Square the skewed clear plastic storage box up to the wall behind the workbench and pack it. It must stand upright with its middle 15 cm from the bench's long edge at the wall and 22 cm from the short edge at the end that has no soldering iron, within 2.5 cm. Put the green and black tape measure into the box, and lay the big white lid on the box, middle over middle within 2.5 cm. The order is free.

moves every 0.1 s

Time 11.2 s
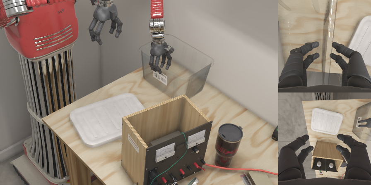C541 R475729594500600500575500566073t518452647i518540647m482540647r482460647e396684578 L541813652515598485429500429036t518528646i518476647m482475647r482525647e525729738

Rt500509500i500488500m500488500r500512500 Lt500510500i500488500m500488500r500511500
Rt500508500i500489500m500489500r500511500 Lt500510500i500488500m500488500r500512500
Rt500509500i500495500m500495500r500505500 Lt500506500m500492500
Rt500510499i500496499m500496499r500504499 Lr500505500
Rt500511500
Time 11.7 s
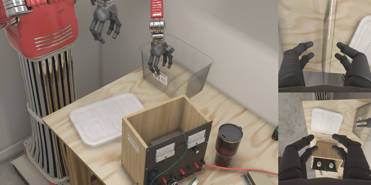C541 R475729594500600500575500566046t518466647i518528647m482528647r482472647e396684578 L541813652515598485429500429063t518540646i518461647m482461647r482539647e525729738

Rt500509498i500484496m500484496r500516496
Rt500501500i500499500m500499500r500501500
Rt500501500
Rt500500501
hold
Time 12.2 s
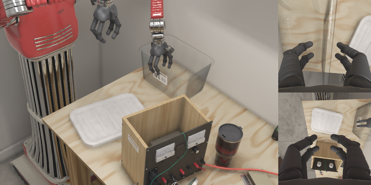C541 R475729594500600500575500566036t518473646i518525646m482525646r482475646e396684578 L541813652515598485429500429063t518540646i518461647m482460647r482540647e525729738

R498501500
R497506500500500499500
R494515498501501498500
R491525496502502497500
R488534494503502496500e482512478
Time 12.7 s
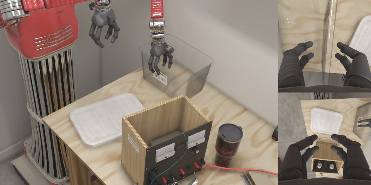C541 R473736593502600501576498565036t518474647i518526646m482526646r482474646e392686573 L541813652515598485429500429063t518540646i518461647m482460647r482540647e525729738

R486539493503502496500e480514477
R486540494503503496500e480516477 L499494501
R486540495503503496500e481518478 L499486501
R486539494503502496500e481519479 L499473501
R486540493503502495500e481520481 L500458501
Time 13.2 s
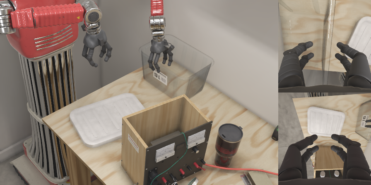C541 R466756590509599506578489561036t518474647i518526646m482526646r482474646e382695561 L540809652515598485429500429063t518540646i518461647m482460647r482540647e524727740

R486540493503502495500e480520482 L491458495499501501500
R485540494503502496500e482521484 L476471487497503504500
R486540494503503496500e483521485 L464488480495505507500e501493493
R487539493503503496500e483522486 L458503477493505508500e503497490
R486540493503502496500e482522487 L455512478492504510500
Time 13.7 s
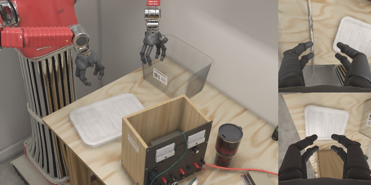C541 R459780586519598511580478556036t518474647i518526646m482526646r482474646e372707552 L527796644506597478426489434063t518540646i518461647m482460647r482540647e524723738

R486541494503502496500e484523489 L453517479491503512500
R486540494503503496500e484524490 L454519482489501513500
R486539494503503495500e483524491 L456520485489499514500
R486540494503502495500e484526492 L460520489489497515500
R486541493503502496500e484524493 L462519491489496516500
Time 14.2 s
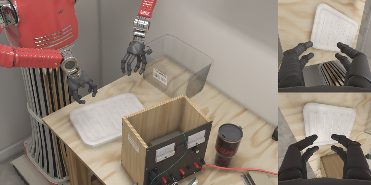C541 R452803582527595516580468551036t518474647i518526646m482526646r482474646e363720547 L502807634482590460432460439063t518540646i518461647m482460647r482540647e526729735

R486539493502502496500 L466517494489495516500
R486540494502503496500 L469517496490494516500
R486541494503503495500 L471516498490493516500
R486541493503503495500 L472516500491492515500
R486539493503502496500 L474515501491492515500
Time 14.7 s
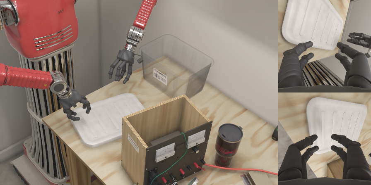C541 R445826579536591519579459545036t518474647i518526646m482526646r482474646e354734545 L485816631465573442455432442063t518540646i518461647m482460647r482540647e525738738

R488537494503502496500e490522500 L475514503491491515500
R491528496502502497500 L477512505492491514500
R493519498501501498500 L478512507492490514500e494521510
R495510498500501499500 L481511508493491512500e492523513
L486507507494493509500e493520514
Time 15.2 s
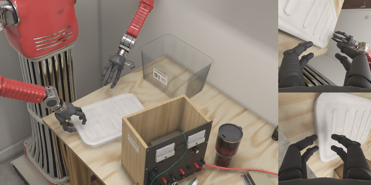C541 R440840577540589522578454542036t518474647i518526646m482526646r482474646e350742545 L473822633459553426485416448063t518540646i518461647m482460647r482540647e523749742

L490505506496494507500e492520514
L491504506496495507500e488519515
L490504507496495507500e487519516
L491505508496494507500
L491506510496493507500
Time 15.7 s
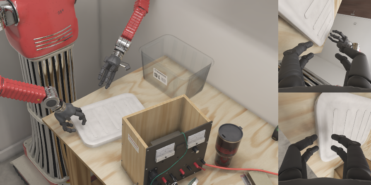C541 R440840576540589521578454542036t518474647i518526646m482526646r482474646e350742545 L468825636461543419500411453063t518540646i518461647m482460647r482540647e517759750

L490506511495492508500
L488507516494489509500
L487508521494487510500
L488509527493486511500
L489509531493486510500
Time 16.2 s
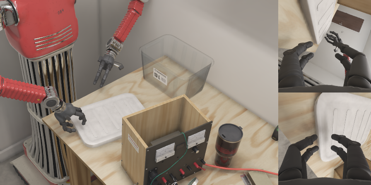C541 R440840577540589521578454542036t518474647i518526646m482526646r482474646e350742545 L463829646474526407526409467063t518540646i518461647m482460647r482540647e511764757

L490511537493485508500
L493513542493484506500
L498515547492484502500
L502516550492486497500
L505517553493489492500
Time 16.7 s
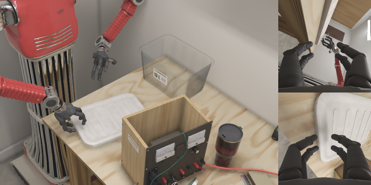C541 R440840577540589521578454542036t518474647i518526646m482526646r482474646e350742545 L461837669499512401538408489063t518540646i518461647m482460647r482540647e504770764

L508517550495491488500
L510517549496494486500
L512516546496496484500
L513515545497498483500
L511513540498499484500
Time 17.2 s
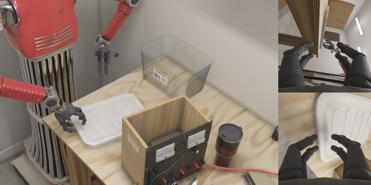C541 R440840577540589521578454542036t518474647i518526646m482526646r482474646e350742545 L467846695511502401513401499063t518540646i518461647m482460647r482540647e499773767

L509510531499500488500
L506506519500500492500
L503502510
hold
hold
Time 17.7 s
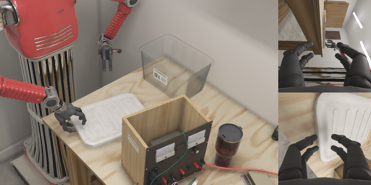C541 R440840577540589521578454542036t518474647i518526646m482526646r482474646e350742545 L470849705511500401500400500063t518540646i518461647m482460647r482540647e497774769

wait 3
R500498501 L500500499
hold
hold
L500499500
hold
hold
R500501501
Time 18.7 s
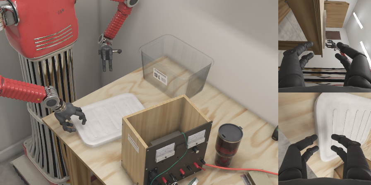C541 R440840577540589521578454542036t518474647i518526646m482526646r482474646e350742545 L470849705511500401500400500063t518540646i518461647m482460647r482540647e497774768

R500504501
R500505501
R500504501
R500504501
R499505500
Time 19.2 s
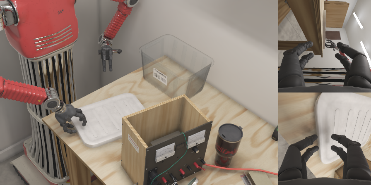C541 R440843577540589521578454542036t518474647i518526646m482526646r482474646e351744545 L470849705511500401500400500063t518540646i518461647m482460647r482540647e497774768

R499505500
R500505500
R500504500
R500504501
R500505501
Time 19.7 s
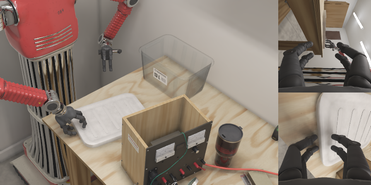C541 R440846577540589521579454542036t518474647i518526646m482526646r482474646e352746545 L470849705511500401500400500063t518540646i518461647m482460647r482540647e497774768

R500505500
R500504500
R499504500
R500498500
Rt500497501
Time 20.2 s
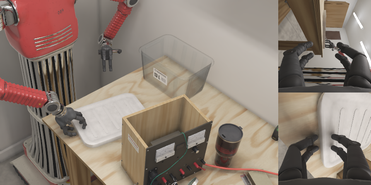C541 R440847577540589521579454542035t518475647i518526646m482526646r482474646e352747545 L470849705511500401500400500063t518540646i518461647m482460647r482540647e497774768

hold
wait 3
R499500500t500503500i500497500m500497500r500503500
Rt500507500i500494500m500494500r500506500
R500500501t500510500i500491500m500491500r500509500
R500500501t500510500i500489500m500489500r500511500
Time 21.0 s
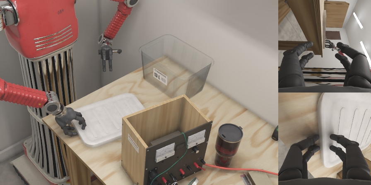C541 R440847577540589521579454542024t518480647i518521646m482521646r482479646e352747545 L470849705511500401500400500063t518540646i518461647m482460647r482540647e497774768

R500500500t500509497i500487496m500487496r500513496
R499501500t500521489i500469484m500469484r500530484
Rt500529482i500459473m500459473r500539474
Rt500523487i500465480m500466480r500533481
Rt500519490i500469483m500469483r500530483
Ri500468482m500468482r500530482
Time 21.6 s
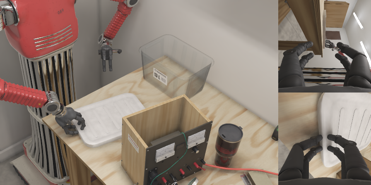C541 R441847577541589521578454542010t518489643i518515645m482515645r482487644e352747545 L470849705511500401500400500063t518540646i518461647m482460647r482540647e497774768

Rt500519489i500467480m500467480r500531480
Rt500520489i500466479m500466479r500532480
Ri500465478m500465478r500533479
Rt500521488i500464477m500464477r500534478
hold
R499500500500500500500t500522487i500462475m500462475r500535476
R500499500t500523486i500461474m500461474r500536475
R501498501500498500500
R502498501500497500500t500524486i500460472m500460472r500538474
R504498502500495500500t500524485i500459471m500459471r500539473
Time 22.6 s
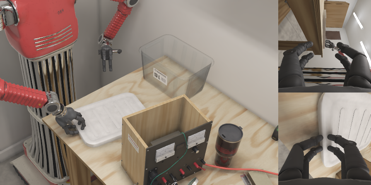C541 R441847577541589523577454543010t518490643i518515645m482515645r482487644e353747545 L470849705511500401500400500063t518540646i518461647m482460647r482540647e497774768

R505498502500492500500t500525485i500458470m500458470r500539472
R508498503500489500500t500525484i500457468m500457468r500540470
R510499504500487500500
R512499505500486500500t500527483i500455466m500456466r500542468
R514499506500485499500
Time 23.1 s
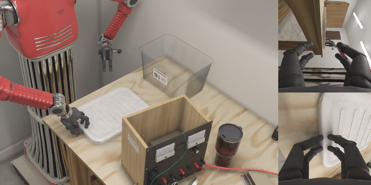C541 R446847579535589530567454558009t518490642i518515645m482515645r482487644e359748546 L470849705511500401500400500063t518540646i518461647m482460647r482540647e497774768

R515499507500484500500t500527482i500454464m500454464r500543466e519507504
R516499508500484500500e523507505
R518499510500483500500
R518499511500483500500
R519499512500484500500
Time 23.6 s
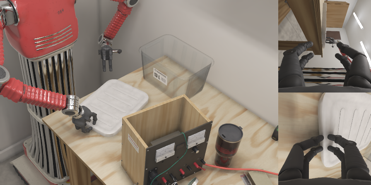C541 R454847584525588540547453575009t518491641i518516646m482515645r482488644e370753549 L470849705511500401500400500063t518540646i518461647m482460647r482540647e497774768

R520499513500484500500
R521499515500484500500
R521499516499484500500
R522499517499484499500e532505515
R522499518500484500500e534504518
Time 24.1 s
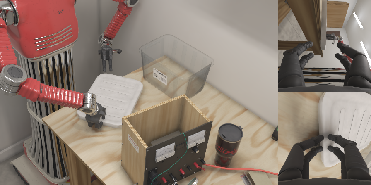C541 R464847591513588545526453585008t518491641i518516646m482516645r482488644e386757556 L470849705511500401500400500063t518540646i518461647m482460647r482540647e497774768

R522499520500484500500
R522499522499484500500
R521499521499485500500
R520499521500486500500
R516499518500489499500
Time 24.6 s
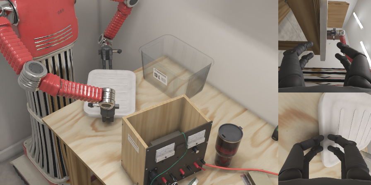C541 R477847603499588547498453588008t518491641i518516646m482516646r482488644e403761568 L470849705511500401500400500063t518540646i518461647m482460647r482540647e497774768

R512499515499491499500
R508499510499494500500
R505499506500497500500
R502499503500498500500
hold
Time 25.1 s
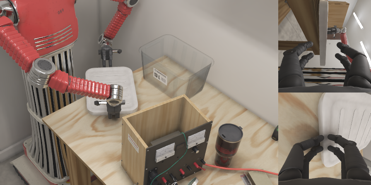C541 R481847607494588547489453587008t518492641i518516646m482516646r482488643e409763574 L470849705511500401500400500063t518540646i518461647m482460647r482540647e497774768

hold
hold
hold
L500499496t500498500i500502500m500502500r500498500
R500499500 L500499491t500495500i500505500m500505500r500495500
L500499483500499500500
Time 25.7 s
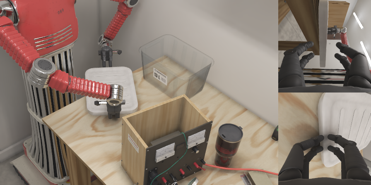C541 R481847607494588547489453587008t518492641i518516646m482516646r482488643e409763574 L470849702511500401500400500058t518537646i518463647m482463647r482537647e498775768

L501499476t500495500i500505500m500505500r500495500
L502499472500499500500t500495500i500505500m500505500r500495500
L502499472500499500500t500495500i500505500m500505500r500495500
L503498472t500495499i500508498m500508498r500492498
L503498476t500483495i500525492m500526492r500475492
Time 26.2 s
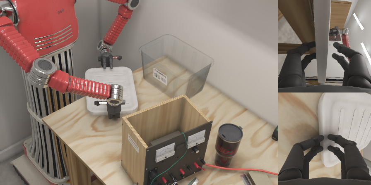C541 R481847607494588547489453587008t518492641i518516646m482516646r482488643e409763574 L471849687513500401500400500041t518529646i518472646m482472646r482528646e498777765

L502498482t500497499i500505499m500505499r500495499
L501498489t500504501i500493502m500493502r500506502
L500499495t500509503r500513504
hold
hold
